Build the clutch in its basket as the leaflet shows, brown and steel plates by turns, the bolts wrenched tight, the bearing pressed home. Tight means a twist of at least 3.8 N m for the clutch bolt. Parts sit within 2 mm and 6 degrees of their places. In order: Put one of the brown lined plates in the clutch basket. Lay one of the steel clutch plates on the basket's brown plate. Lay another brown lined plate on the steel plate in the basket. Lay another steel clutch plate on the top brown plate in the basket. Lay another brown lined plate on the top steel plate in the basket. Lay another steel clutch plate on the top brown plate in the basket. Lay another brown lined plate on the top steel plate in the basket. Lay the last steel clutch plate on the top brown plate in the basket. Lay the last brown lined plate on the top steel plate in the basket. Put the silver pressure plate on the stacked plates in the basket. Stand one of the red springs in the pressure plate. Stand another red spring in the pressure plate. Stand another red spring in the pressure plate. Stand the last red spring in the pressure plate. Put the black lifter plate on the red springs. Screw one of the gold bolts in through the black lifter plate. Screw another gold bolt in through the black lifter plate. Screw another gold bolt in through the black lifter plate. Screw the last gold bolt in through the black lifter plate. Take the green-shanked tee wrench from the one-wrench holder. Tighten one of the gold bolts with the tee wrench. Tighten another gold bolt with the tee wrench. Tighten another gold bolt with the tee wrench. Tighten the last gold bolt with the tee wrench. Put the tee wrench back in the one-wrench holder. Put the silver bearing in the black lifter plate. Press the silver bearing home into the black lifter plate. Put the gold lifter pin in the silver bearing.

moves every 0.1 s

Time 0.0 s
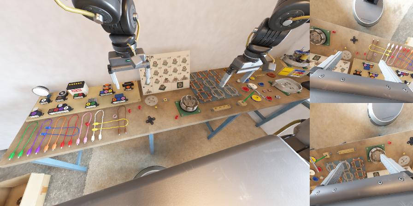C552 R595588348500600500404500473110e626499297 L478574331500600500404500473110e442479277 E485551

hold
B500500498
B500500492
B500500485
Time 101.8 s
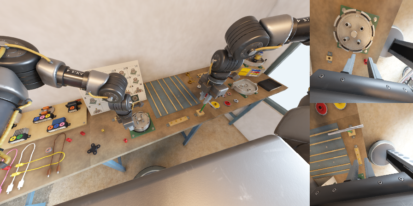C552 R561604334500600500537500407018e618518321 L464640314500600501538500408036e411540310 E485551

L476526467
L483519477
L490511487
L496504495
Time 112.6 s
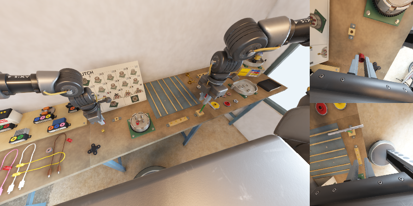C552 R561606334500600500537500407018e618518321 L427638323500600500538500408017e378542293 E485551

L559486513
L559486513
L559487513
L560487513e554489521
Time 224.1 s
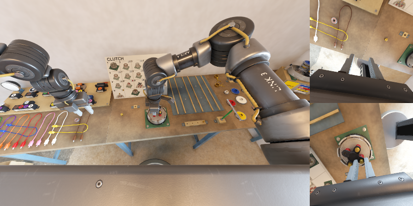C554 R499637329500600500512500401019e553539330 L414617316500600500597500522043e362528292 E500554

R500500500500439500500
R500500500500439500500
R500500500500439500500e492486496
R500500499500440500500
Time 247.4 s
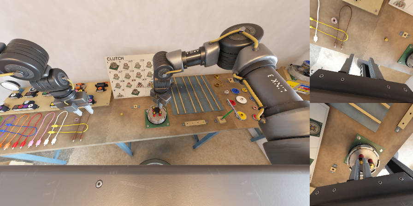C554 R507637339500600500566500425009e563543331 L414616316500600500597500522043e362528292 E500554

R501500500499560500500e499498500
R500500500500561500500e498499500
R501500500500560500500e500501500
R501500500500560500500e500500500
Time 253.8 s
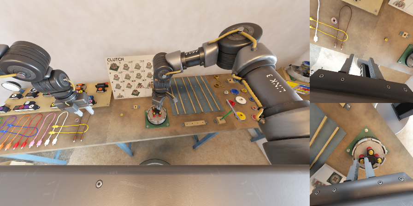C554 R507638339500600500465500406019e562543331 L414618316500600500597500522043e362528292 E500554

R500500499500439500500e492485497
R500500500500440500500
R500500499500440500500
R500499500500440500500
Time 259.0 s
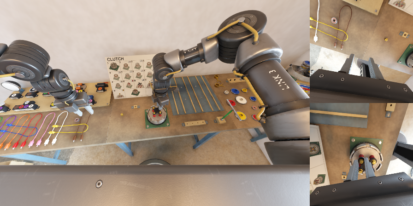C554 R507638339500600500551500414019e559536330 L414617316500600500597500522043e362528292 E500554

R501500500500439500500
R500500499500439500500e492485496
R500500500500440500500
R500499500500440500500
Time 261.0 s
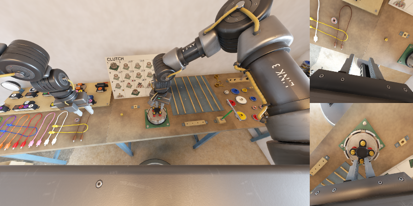C554 R507637339500600500407500538019e553527328 L414617316500600500597500522043e362528292 E500554

R500500501500525500481
R500500500500550500500
R500500500500560500500
R500500500500559500500
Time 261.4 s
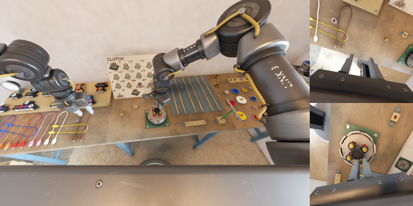C554 R507637339500600500452500588010e556530329 L414617316500600500597500522043e362528292 E500554

R500500500500561500500
R500500500500561500500
R500500500500561500500
R500500500500560500500
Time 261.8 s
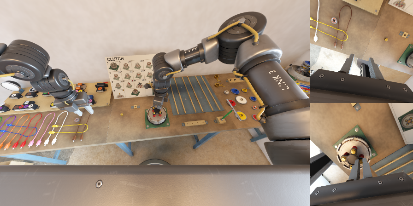C554 R507637339500600500539500592010e559537330 L414617316500600500597500522043e362528292 E500554

R500500500500560501500e506511502
R500500500500560500500
R500500500500560500500
R500500500500560500500
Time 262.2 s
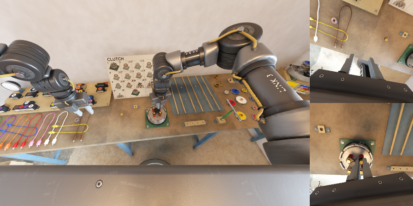C554 R507638339500600500596500527010e562542331 L414617316500600500597500522043e362528292 E500554

R500500500500560500500e500501500
R500500500500560500500
R500500500500561500500e500498500
R501500500500561500500e500499500
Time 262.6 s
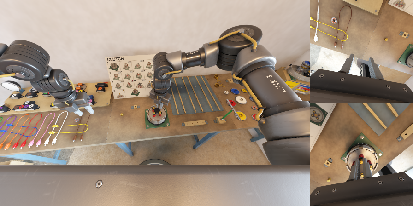C554 R507638339499600500581500441010e563544332 L414617316500600500597500522043e362528292 E500554

R501500500500560499500e499499500
R501500500500560499500e499500500
R501500500501561499500e499501500
R500500500501560499500e499498500
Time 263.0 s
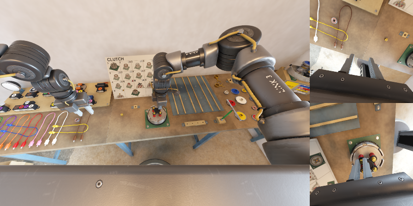C554 R507638339500600500505500400010e562544332 L414617316500600500597500522043e362528292 E500554

R500500500500560500500e500499500
R500500500500560500500e497496499
R500500500500560499500
R500500500500553499510
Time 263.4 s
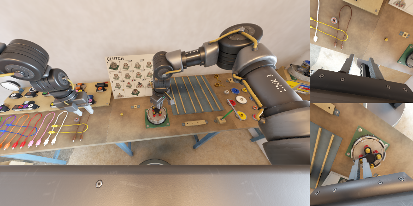C554 R507637339500600499427500432010e562543331 L414616316500600500597500522043e362528292 E500554

R500500500500512500508e499499500
R500500500501468500500
R500500500501445500500
R500499499500442500500
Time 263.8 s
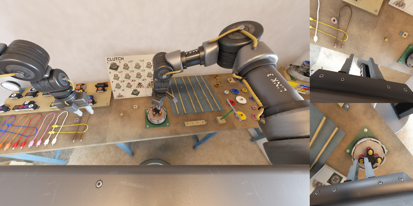C554 R507637339500600500463500407018e561541331 L414617316500600500597500522043e362528292 E500554

R500500500500441500500
R500500500500441500500e494487498
R500500500500441500500
R500500500500442500500e492485497
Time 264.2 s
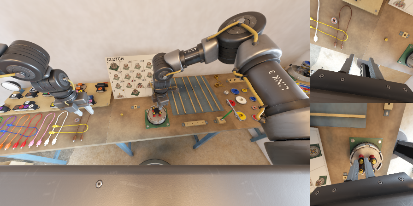C554 R507638339500600500546500411018e559537330 L414617316500600500597500522043e362528292 E500554

R500499500500442500500
R500499500500441500500
R500500500500442500500e493486496
R501500500500442500500
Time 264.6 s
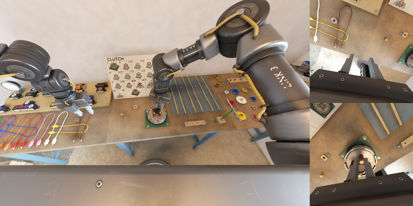C554 R507637339500600500598500479018e556531329 L414617316500600500597500522043e362528292 E500554

R500499500500442500500
R500499500500442501500e499496499
R500500500500443501500
R501500500500442500500e501500500
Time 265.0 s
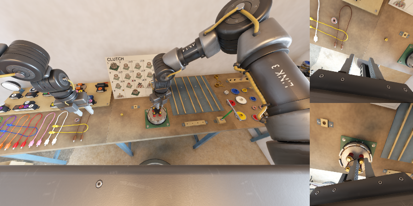C554 R507637339500600500580500560018e554528328 L414617316500600500597500522043e362528292 E500554

R500500500500441500500
R500500499500441500500e502502501
R500499499500442500500
R500500500500450500482e503503501
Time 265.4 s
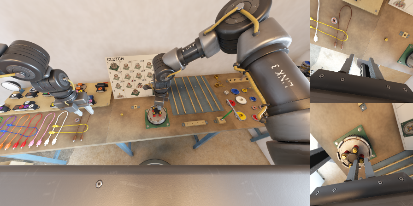C554 R507637339500600500507500600018e554528328 L414617316500600500597500522043e362528292 E500554

R500500500500490500500
R500500500500533500500
R501500501500554500500
R501500500500559500500
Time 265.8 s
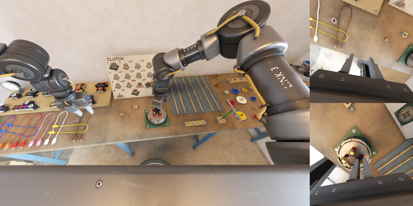C554 R507637339500600500551500586009e557532329 L414617316500600500597500522043e362528292 E500554

R501500500500559500500
R501500500500557500500e507512503
R501500500500558500500
R501500500500558500500
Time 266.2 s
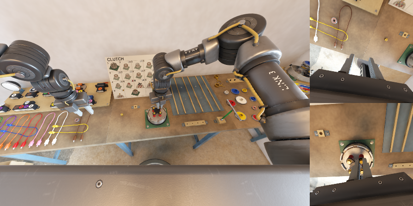C554 R507637339500600500598500518009e560538331 L414617316500600500597500522043e362528292 E500554

R501500500500559500500e505512502
R501500500500558500500
R501500500500558500500
R500500500500558500500e499504500
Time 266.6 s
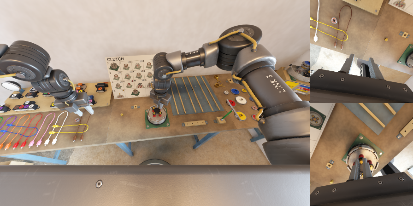C554 R507638339500600500577500437009e562544331 L414617316500600500597500522043e362528292 E500554

R500500500500559500500e499499500
R500500500500559500500e500500500
R500500500500559500500e500499500
R500500500500558500500
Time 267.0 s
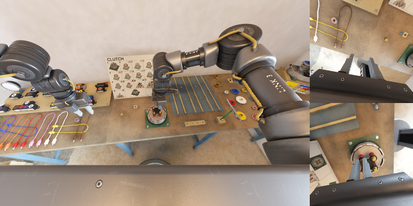C554 R507638339500600500502500400009e562543331 L414617316500600500597500522043e362528292 E500554

R500500500500558500500e500500500
R500500500500559500500e500499500
R500500500500559500500
R500500500500555500500e501503500
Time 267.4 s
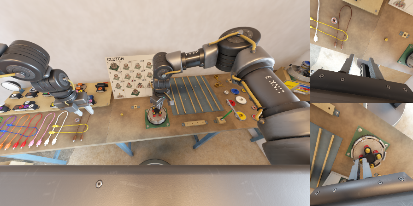C554 R507637339500600500425500434009e563545332 L414617316500600500597500522043e362528292 E500554

R500500500500534500500
R500500500500512500500
hold
hold
R500500500500500500510
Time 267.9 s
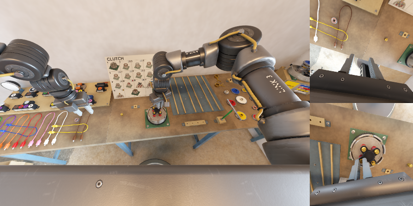C554 R507637339500600500413500450009e562544332 L414616316500600500597500522043e362528292 E500554

R500500500500500500509
hold
hold
R501499500
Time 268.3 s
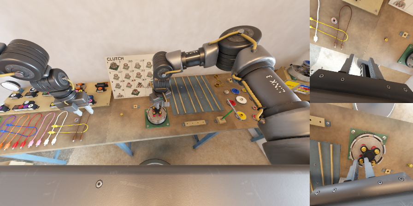C554 R507637339500600500413500450018e562544331 L414617316500600500597500522043e362528292 E500554

R501490500
R504481500500497500516
R517478498500487500500
R533480496500475500500
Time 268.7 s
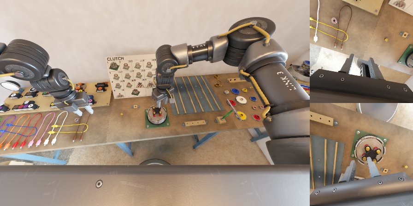C554 R512629338500600500421500439034e567539331 L414617316500600500597500522043e362528292 E500554

R548486495500465500500e545481494
R557493494500458500500e552481490
R561496493500455500500
R560496493500454500500
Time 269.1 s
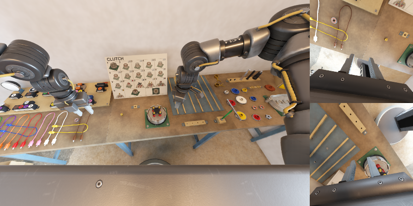C554 R536626336500600500471500404034e587532327 L414617316500600500597500522043e362528292 E500554

R560495494500454499500
R560495494500454499500
R560495493499454499500e551494473
R561495494499453500500e551493468
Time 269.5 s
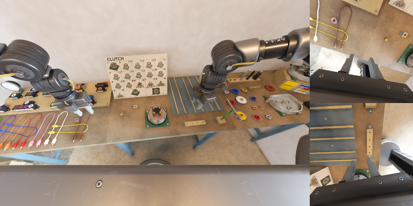C554 R562624333500600500538500408034e611530317 L414617316500600500597500522043e362528292 E500554

R561496494500454500500e548495465
R560496493500455499500
R561495493500454499500
R560495494500453500500
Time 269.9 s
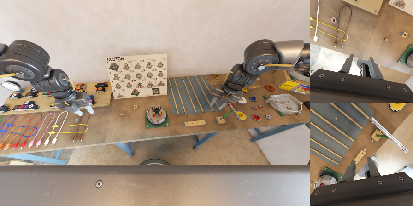C554 R588623330500600500587500452034e631529301 L414617316500600500597500522043e362528292 E500554

R559496494500454500500
R555496494500457499500e528503463
R543496496500466499500e519501472
R527497498500478500500e511500482
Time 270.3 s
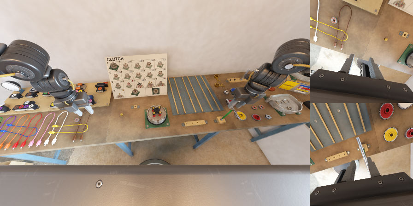C554 R609621328499600500600501505034e644531285 L413617316500600500597500522043e361528292 E500554

R513499499500489500500e506502491
R504500500500496499500e502501498
hold
hold
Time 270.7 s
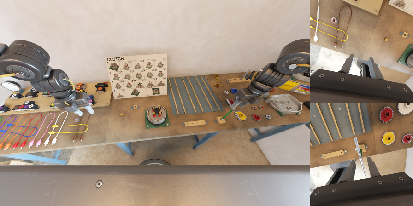C554 R611621328500600500599500511034e645531283 L414617316500600500597500522043e362528292 E500554

R499507499
R499515499
R499520499500499500500
R499521499
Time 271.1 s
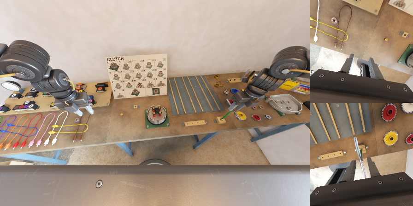C554 R611628328500600500599500512034e645534284 L414617316500600500597500522043e362528292 E500554

R500519499
R500514500
R500508500
hold
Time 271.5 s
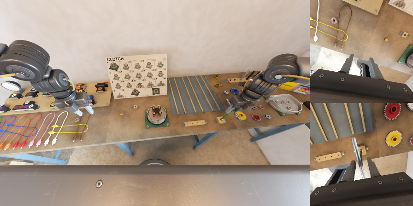C554 R611633328500600500599500512034e645537285 L414617316500600500597500522043e362528292 E500554

hold
R500500500500500500466
hold
hold
hold
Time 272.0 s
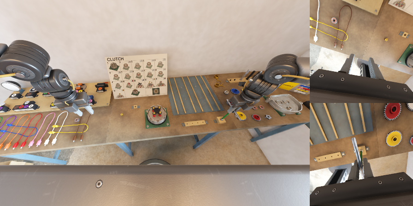C554 R611633328500600500599500512009e645537286 L414617316500600500597500522043e362528292 E500554

hold
hold
R499498499
R499491500
R500483500
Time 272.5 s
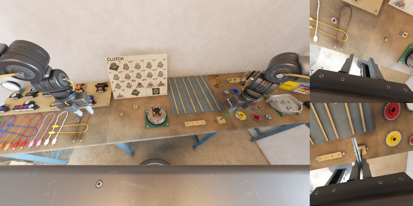C554 R610631328500600500599500512008e645536285 L413617316500600500597500522043e362528292 E500554

R500480500
R500480499
R500487500
hold
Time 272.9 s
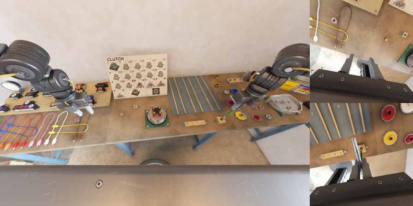C554 R611624328500600500599500512008e646534283 L414617316500600500597500522043e362528292 E500554

hold
hold
R490497500501495501500
R477493500501490501500
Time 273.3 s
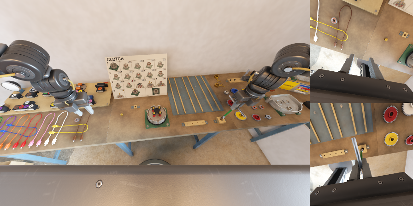C554 R608624328499600501599501517008e645533284 L413617316500600500597500522043e361528292 E500554

R459488500500484502500
R446485501500478503500
R439484501501475503500e473482529
R438483501501474503500e468481531
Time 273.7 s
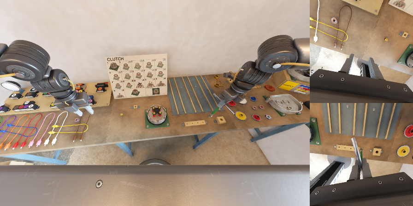C554 R585618328496600501588503548008e637528294 L414617316500600500597500522043e362528292 E500554

R438483501501474504500e465482530
R439483500502475504500
R438483501502474504500
R438483501502474503500
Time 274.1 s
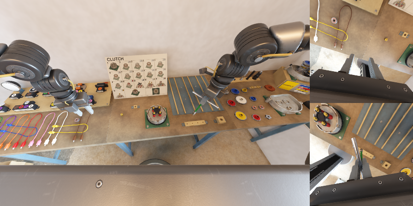C554 R558610329491600500563506577008e621520307 L414617316500600500597500522043e362528292 E500554

R439483502503475503500e457484523
R438483501503475504500e454485520
R439483501504475504500e454486517
R439483501504475504500e454487514
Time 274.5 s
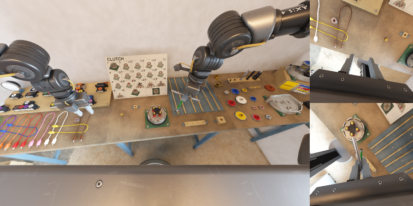C554 R532604329486599501530503595008e601514316 L414617316500600500597500522043e362528292 E500554

R444486501504477503500
R452492500503480503500
R469504500502487502500
R486514501501494501500
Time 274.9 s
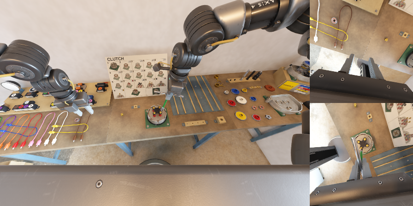C554 R515602329483599501505500600008e586512320 L414617316500600500597500522043e362528292 E500554

R497512500501498501500
hold
hold
hold
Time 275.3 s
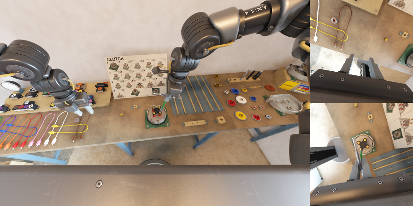C554 R514605329482598501504500600008e584514322 L414617316500600500597500522043e362528292 E500554

hold
hold
R501502501
R501505501
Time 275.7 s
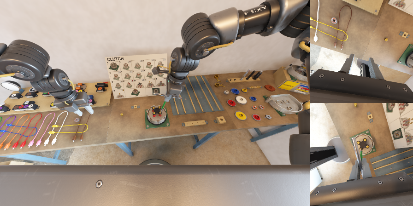C554 R514605329482598501504500600008e584514322 L414617316500600500597500522043e362528292 E500554

R501506500
R499504500
R496502500
R492502500500500499500
